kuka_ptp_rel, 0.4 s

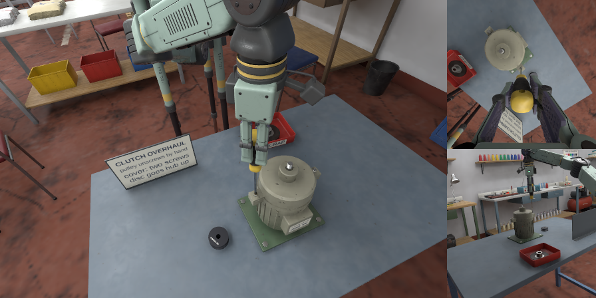R joints 31 115 -81 55 -73 111 -23, 827 -1 329, 1 0 -100, 80 -60 1, 31. Torso joints 616. Base. Camera 1074 -124 628, -66 16 -74, 32 95 -8

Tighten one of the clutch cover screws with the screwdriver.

PTP_REL {A1 0.61, A2 1.93, A3 -3.30, A4 0.80, A5 3.63, A6 -1.86, A7 47.97}
GRIP(21.7)
